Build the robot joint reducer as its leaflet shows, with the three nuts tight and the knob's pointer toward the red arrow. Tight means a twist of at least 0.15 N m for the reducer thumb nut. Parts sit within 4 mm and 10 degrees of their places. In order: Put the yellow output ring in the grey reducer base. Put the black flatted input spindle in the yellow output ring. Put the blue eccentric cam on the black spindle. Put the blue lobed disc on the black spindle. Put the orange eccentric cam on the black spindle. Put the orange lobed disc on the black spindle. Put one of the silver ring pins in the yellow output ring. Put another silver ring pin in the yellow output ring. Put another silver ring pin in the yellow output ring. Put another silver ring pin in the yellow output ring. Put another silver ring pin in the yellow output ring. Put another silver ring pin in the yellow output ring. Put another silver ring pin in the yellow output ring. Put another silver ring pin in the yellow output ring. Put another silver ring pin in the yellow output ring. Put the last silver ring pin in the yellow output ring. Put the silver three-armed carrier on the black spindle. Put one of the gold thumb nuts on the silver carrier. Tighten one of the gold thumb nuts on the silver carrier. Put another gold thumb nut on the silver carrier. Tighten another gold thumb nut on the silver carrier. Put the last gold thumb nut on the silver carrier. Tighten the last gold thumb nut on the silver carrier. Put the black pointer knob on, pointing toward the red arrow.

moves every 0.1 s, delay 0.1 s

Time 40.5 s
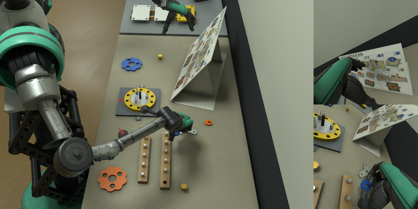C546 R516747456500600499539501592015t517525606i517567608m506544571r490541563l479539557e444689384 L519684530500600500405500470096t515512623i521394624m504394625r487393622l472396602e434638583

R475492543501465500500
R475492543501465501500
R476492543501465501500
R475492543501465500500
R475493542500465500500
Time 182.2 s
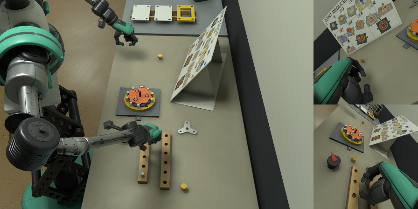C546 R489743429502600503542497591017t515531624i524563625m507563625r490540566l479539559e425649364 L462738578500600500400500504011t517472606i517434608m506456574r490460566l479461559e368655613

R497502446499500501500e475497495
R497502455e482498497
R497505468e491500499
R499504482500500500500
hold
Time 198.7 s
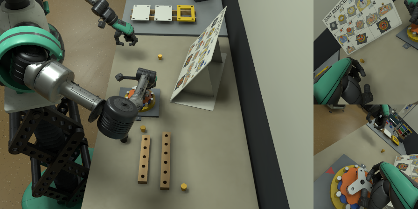C546 R486748506498600501503499600010t517529607i518564608m506545562r490543555l478542551e471673405 L462738578500600500400500504011t517472606i517434608m506456574r490460566l479461559e368655613

R500504500
R500508500t500504498i501494497
R499506500t500501499i500498499
Rt500499500i500501500
Rt500498500i500501500
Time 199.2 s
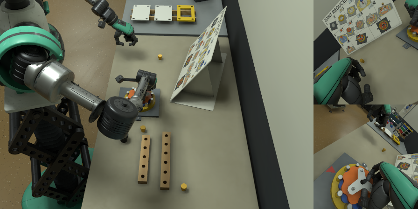C546 R486750506497600501503499600011t517529607i518564608m506545562r490543555l478542551e471674406 L462738578500600500400500504011t517472606i517434608m506456574r490460566l479461559e368655613

Rt500498500i500502500
Rt500497500i500502499
Rt499494501i499506500m500499502r500499501l500499501
Rt499496500i499505500m500499506r500499502
Rm500500507r500499505l500499504
Rm500501507r500499504l501497505
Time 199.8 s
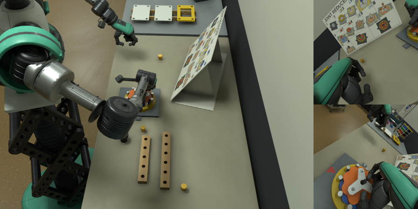C546 R485750507498600501503499600020t517522607i517571608m506544566r490542557l478541551e471674406 L462738578500600500400500504011t517472606i517434608m506456574r490460566l479461559e368655613

Rt500501499m500500506r500499506l501499506
Rr500499505l501500503
R500499500m500499503r500499505l500501503
R500494500r500500502
R500488500r500500501
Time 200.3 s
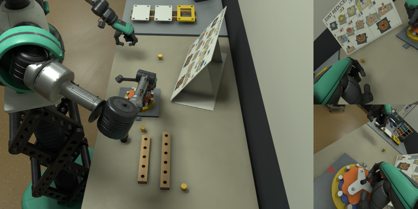C546 R485750507497600501503499600019t517523606i517571608m506543574r490540565l478540558e471673405 L462738578500600500400500504011t517472606i517434608m506456574r490460566l479461559e368655613

R501485499
R501486500l501499501
R500492500
hold
hold
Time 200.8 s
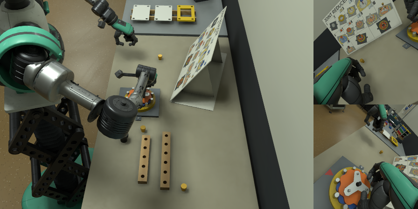C546 R486744506498600501503499600019t517523606i517571608m506543574r490540566l479539560e471671404 L462738578500600500400500504011t517472606i517434608m506456574r490460566l479461559e368655613

hold
Rt500499502i500501502m500500501
Rt501494509i500508511m499501512
Rt502482517i502521517m498510532
R500499500t500473515i503529513m499538546
Rt500472508i505524505m501559537
Rt499482501i506512500m502545518
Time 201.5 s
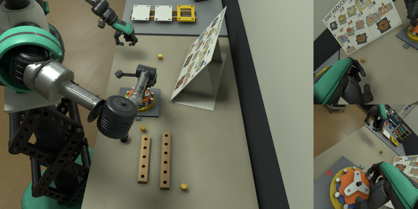C546 R486744506498600501503499600066t518501624i519599625m504565617r490540566l479539560e471671404 L462738578500600500400500504011t517472606i517434608m506456574r490460566l479461559e368655613

Rt498492499m502526502
Ri502501500m500511499
hold
R500496499t499505501i500492501m500492500
R500489497t500510501i500488501m500488500
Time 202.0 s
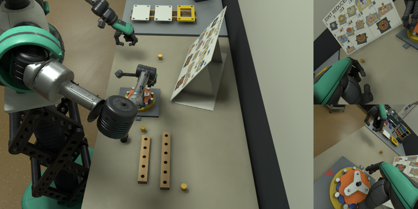C546 R486744506498600501503499600096t515488623i524606624m506605625r490540566l479539560e471671404 L462738578500600500400500504011t517472606i517434608m506456574r490460566l479461559e368655613

R500485488500499500500t500515501i500489500m500488500
R500485473500498500500t500513500m500489500
R500491461500497500500t500511500i500493499m500488500
R501500455501496499500t500512500i500489500m500488500e480489467
R501508454501496500500t500513500i500488500m500488500
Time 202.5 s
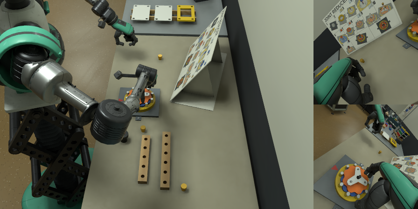C546 R486738494498600501500499600064t515507624i523589625m506585625r490540566l479539560e464666391 L462738578500600500400500504011t517472606i517434608m506456574r490460566l479461559e368655613

R501513455501497500500t500511500i500488500m500488500
R500516457500497500500t500509500i500488500m500495500
R500516458500496500500t500502500i500495500m500495500
R500514465500497500500t500502500i500495500
R500512476500498500500t500499500i500499500m500499500
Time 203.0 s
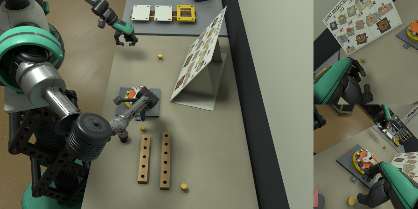C546 R486745470499600503493497600037t515520625i523572625m506572625r490540566l479539560e453664379 L462738578500600500400500504011t517472606i517434608m506456574r490460566l479461559e368655613

R501509487500499500500t500507499i500495499m500497499l500500499
R501504495t500502500i500499500m500499500l500501500
Rt500506499i500497500m500497500
Rt501512497i500494499m500494498r500500497l500501498
Rt499500500i500501500m500501500r500500501l500499500
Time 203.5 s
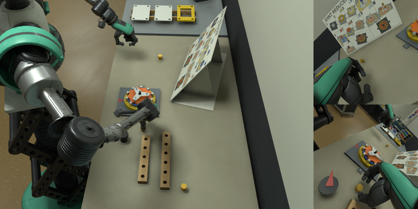C546 R486748465500600503492497600028t515525624i523568625m506569625r490540566l479540560e451664378 L462738578500600500400500504011t517472606i517434608m506456574r490460566l479461559e368655613

R499503500t499496501r500500501
R499509501l500500501
R499513501t500503501i500496501m500496501
R500513501i500496500m500496500l501500500
R500510500t500506500i500494500m500495500
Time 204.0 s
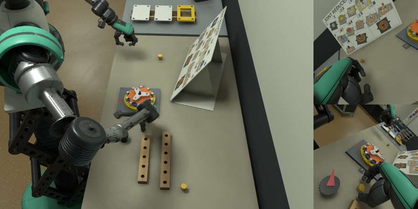C546 R486752466499600503492497600026t515527625i523568626m506568625r490540566l478539559e452666379 L462738578500600500400500504011t517472606i517434608m506456574r490460566l479461559e368655613

Rt500506500i500494500m500495500
Rt500505500m500495500
Rt500505500i500494500m500495500
Rt500503499i500498499m500499499
R500500500t500507497i500496498m500497498r500500499l500500499
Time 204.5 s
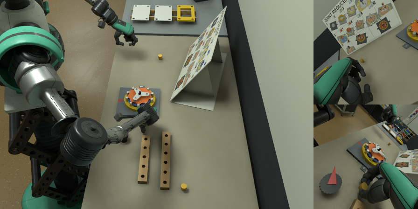C546 R486754466500600503492497600015t515532625i524561626m506562626r490540566l479539559e453666379 L462738578500600500400500504011t517472606i517434608m506456574r490460566l479461559e368655613

Rt501512496i499495498m500496498r500500497l500500497
Rt501513496i499494498m500495498
Rr500500497l501500497
R500497500t502511497m500494498r500500497l501501497
R500494500
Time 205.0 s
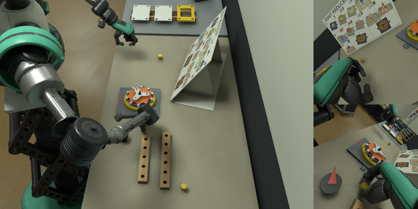C546 R486754466499600503492497600013t515533624i524561625m506562625r490540562l479539556e453666379 L462738578500600500400500504011t517472606i517434608m506456574r490460566l479461559e368655613

R501491504500497500500r500500497l500500498
R501490510500491500500r500501497l500500498
R501489518500482500500e517501515
R502487527500474500500
R503485533500469500500r500501498l500501499
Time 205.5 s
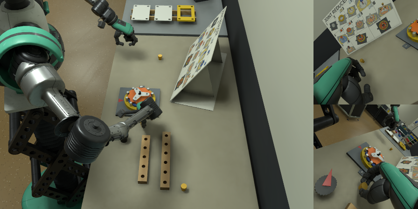C546 R486749471499600503473497596013t515533624i524561625m506562625r490541558l479540553e459667385 L462737577500600500400500504011t517472606i517434608m506456574r490460566l479461559e368655613

R503485536500466501500
R503484536500465501500
R503484536500465500500r499501499l500501499
R503483536500466500500e525500556
R502484536499466500500e522496560
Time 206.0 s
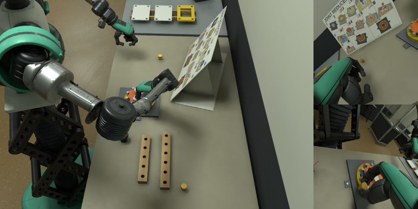C546 R488741490497600502421496561013t515533624i524561625m506562625r490542557l478541551e474671411 L462738578500600500400500504011t517472606i517434608m506456574r490460566l479461559e368655613

R502484536499466500500e516496563
R503485535500467500500e510496563
R502489528500473500500e504495553
R500500517500483500500
R500506507500492499500
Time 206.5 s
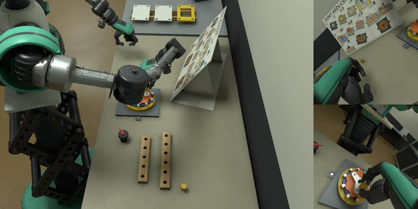C546 R489734507496600500401496512013t515533624i524561625m506562625r490542556l478542551e479669437 L462738578500600500400500504011t517472606i517434608m506456574r490460566l479461559e368655613

hold
hold
R500499500
hold
hold
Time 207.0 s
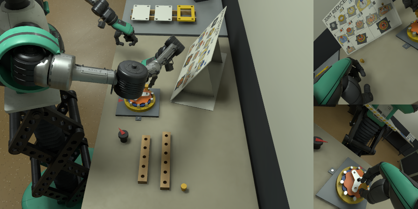C546 R489736508497600500400497505013t516533624i524560625m506562625r490542556l478542551e479670441 L462738577500600500400500504011t517472606i517434608m506456574r490460566l479461559e368655613

R501504495
R502508491
R502509492
R501507496
R500504499
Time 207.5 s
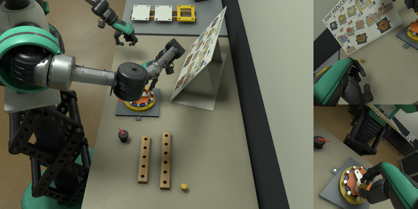C546 R490739506497600500400497505013t516533624i524560625m506562625r490542556l478542551e478671439 L462738577500600500400500504011t517472606i517434608m506456574r490460566l479461559e368655613

R500501500500500500500
Rt499511497r500501499
hold
R500501500500504500500
R499501501500523500500
R498502501500544499500e498502456
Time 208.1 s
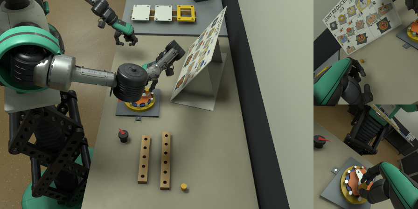C546 R490739506497600500400497507012t516533624i524560625m506562625r490543556l478542551e478671439 L462738578500600500400500504011t517472606i517434608m506456574r490460566l479461559e368655613

R498502501500555499500
R499501501501557500500e492498446
R500502502501555500500
R500502502501552500500
R501501501501546499500
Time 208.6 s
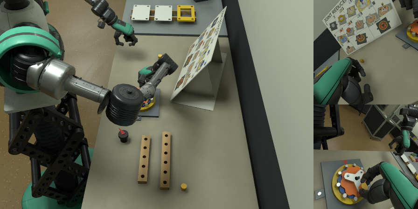C546 R489739506499600501454498589012t516533624i524560625m506562625r490543556l478542551e474670410 L461738577500600500400500504011t517472606i517434608m506456574r490460566l479461559e368655613

R501501501501540499500e495487480
R501502502501536500500
R501501502501535500500e494503490
R501501501501535500500t500512496i499497499
R501501501500535499500
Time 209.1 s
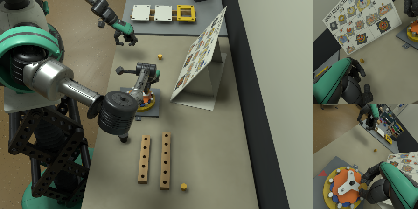C546 R489739506500600502523498597012t515532625i524559625m506561625r490543556l478542551e471668402 L462737577500600500400500504011t517472606i517434608m506456574r490460566l479461559e368654613

R502501501500539499500
R502501502500547499500
R502500501500554499500e501528526
R503500501500557499500
R503500501500558498500
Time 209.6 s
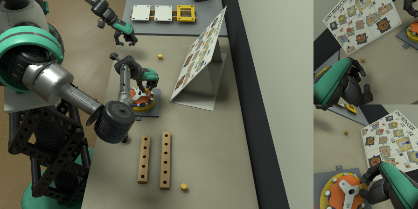C546 R489740506502600501582498558013t515533624i524559625m506562625r490543556l478542551e469679407 L461738577500600500400500504011t517472606i517434608m506456574r490460566l479461559e368655613

R503499500500558498500e499527552
R502500500499549499500t500508498i500499500m500497499
R502500499499526499500t500501500i500499500m500499500
R501499499499507499500t500499500i500501500m500501500
Rt501499500i500502500m500501500
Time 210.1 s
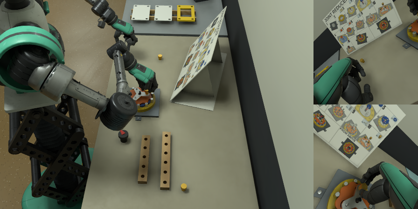C546 R490740506503600499597497476015t514530625i524559625m506562625r490543556l478542551e469691428 L462738578500600500400500504011t517472606i517434608m506456574r490460566l479461559e368655613

R501500499t501499500i500503500m500503500
Rt500498500i500503500m500503500
Rt500497499i500505500m500504500r500498502l500499502
Rt500497499i500505500m500503500r500499504l500499503
Rr500497505l501497504
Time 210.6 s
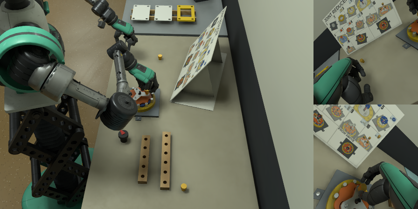C546 R490740506504600498597496476023t515527624i524564625m506566625r490542557l478541552e469691428 L462738578500600500400500504011t517472606i517434608m506456574r490460566l479461559e368655613

Rt500499500m500501500r500499506l501499505
Rr500500504
R499500500500492500500i500501500r500500504l500500503
R499501500500472500500t500501500
R500501500500455501500r500500502l500500502e504477458
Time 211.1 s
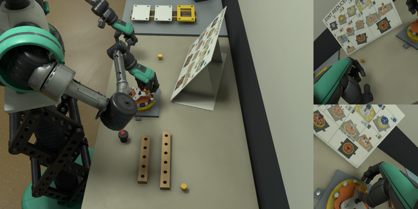C546 R490740506504600499599496486027t515525624i524567625m506567625r490540564l478539558e469689423 L462738578500600500400500504011t517472606i517434608m506456574r490460566l479461559e368655613

R499500499500448501500
R499499499501446501500r500500501
R498500499501446501500e498472462
R499500500501449501500
R500500500501454501500e505470486
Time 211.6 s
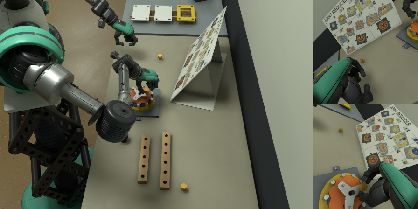C546 R489740506503600500569498573026t515526624i524568625m506567625r490540566l478539559e470675404 L462738577500600500400500504011t517472606i517434608m506456574r490460566l479461559e368655613

R500499499501458501500
R501499499501462501500
R501499499501465501500
R502499500501467501500
R501499501500465501500
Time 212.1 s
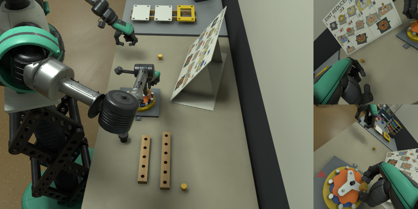C546 R489740506501600502509498600026t515526624i524568625m506567625r490540566l478539559e473665404 L462738578500600500400500504011t517472606i517434608m506456574r490460566l479461559e368655613

R500499501500461501500
R499499500501457501500t500502500i500499500m500497500
R500499500501452501500t500504500i500496500m500495500
R500499500500448501500m500495500
R500500501499447501500t500504500i500496500m500496500
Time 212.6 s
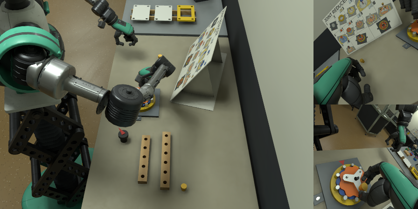C546 R489740506499600502439497579022t515528624i524566625m506565625r490540566l478539559e476670415 L462738577500600500400500504011t517472606i517434608m506456574r490460566l479461559e368655613

R500500501499451501500t500503500i500496500e506500552
R500499500499469500500t500502499i499500500m500498499
R499499500499492500500t500510497i499497499m500495498r500500498l501500498
R499500499499519499500t501518494i499494498m499492496r500500497
R500500499499541499500t501517495l501500497e496499459
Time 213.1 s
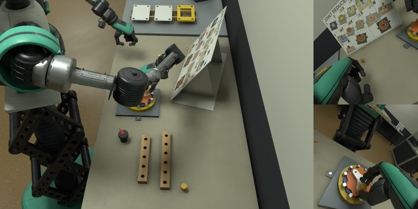C546 R489740506496600501404496529015t515530624i523561624m506560625r490540565l479539559e478671431 L462738578500600500400500504011t517472606i517434608m506456574r490460566l479461559e368655613

R499500499500552499500t502518494i499495498r500500497
R499500499500553499500t502518494i499494498m500492497r500500497l501500498e490494450
R499500500501550500500t502519494i499493498m500491497l501500498
R499500500501546500500r500500497l500500498
R499500500500542499500l500500498e495484477
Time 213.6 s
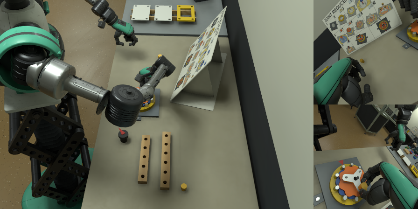C546 R489740506499600502464498593012t515532624i524560624m506560625r490540561l479539555e474668408 L462738578500600500400500504011t517472606i517434608m506456574r490460566l479461559e368655613

R499500500500537499500
R499500500501534500500t502516495i499494498m500492497r500501498l500501498e495498488
R499500500501534500500t502514496m500493497r500501498
R499500501500536499500t502513496i499495498l500501498
R499500501500538499500t502512496r500501499l500501499
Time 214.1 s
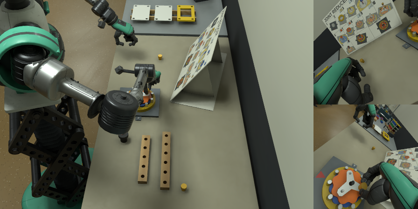C546 R489740506500600502529498596013t515532624i524560624m506560625r490541558l479540552e471668402 L462738578500600500400500504011t517472606i517434608m506456574r490460566l479461559e368655613

R499500501501542499500i499496499l500501499
R500500502501548499500m500494497r500501499e499526517
R500499502500553499500
R500499502500554499500t502515495i499495498m500493497r499501499
R501499501500554498500t502516495i499494498m499492497e501526546
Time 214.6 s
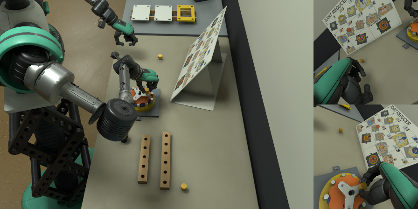C546 R489740506502600501587498549013t515532624i524560625m506560625r490542557l478542551e470679409 L462738577500600500400500504011t517472606i517434608m506456574r490460566l479461559e368655613

R501499501500554498500r499501499
R500498501499542499500t501508498i499497499m500496499
Rt500501500i500501500m501501500r501500500
R501499501500492499500t500499500i500501500m501501500
R501499500500467499500t500498500i500502500m500502499e506482471
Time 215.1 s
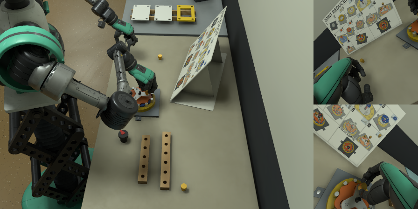C546 R489740506503600498597497478015t515531624i523561624m506561625r490542556l478542551e469689426 L462738578500600500400500504011t517472606i517434608m506456574r490460566l479461559e368655613

R500499500500453500500t501498499i500503500m500502499
R500500500500448501500t500498499i500503500m500503499
R500500499501447501500t500498500m500503500e498472457
R499500499501446501500i500501500m500504500r500499502l500499501
R499499499501450501500i500502501m500503501r500499504l500499504
